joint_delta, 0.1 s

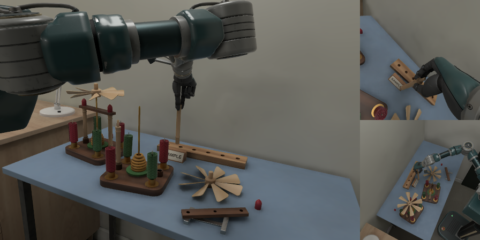R joints 102 30 -106 90 77 -49 39, 632 0 1030, 1 0 -100, 87 49 1, 8, tips 15 34 124, 24 56 126, 6 57 125, -10 42 56, -22 42 51. Torso joints 721. Base. Camera -104 -580 1248, 76 59 -28, 62 -78 6

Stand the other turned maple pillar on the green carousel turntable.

R519587500601489483510492t501514496i498493497m500493497r500501499l501499501 B500500500
